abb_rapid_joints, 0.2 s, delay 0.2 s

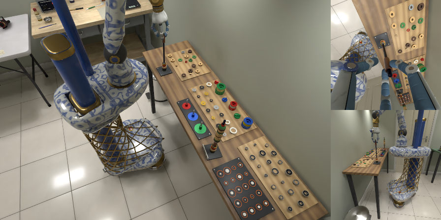R joints 34 9 55 122 -19 54 96, 405 71 1060, 5 -12 -99, 43 -89 13, 26, tips 0 -28 146, 14 11 148, -15 7 148. Torso joints 587. Base. Camera -251 -774 1760, 37 46 -81, 77 -63 -1
MoveAbsJ [34.4,9.2,55.2,122.2,-18.9,53.6,96.4], vmax, fine, tool0;
g_MoveTo 25.7;
Set_thumb [0.0,-28.3,146.4];
Set_index [13.5,10.9,148.4];
Set_middle [-15.3,7.1,147.9];
Set_torso [587.1];
Set_base [0.0,0.0,0.0];

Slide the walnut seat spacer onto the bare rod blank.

MoveAbsJ [18.3,17.9,51.1,127.7,-45.9,54.0,128.5], vmax, fine, tool0;
g_MoveTo 10.4;
Set_thumb [0.0,-27.9,146.8];
Set_index [6.7,8.8,145.5];
Set_middle [-6.4,6.1,145.0];
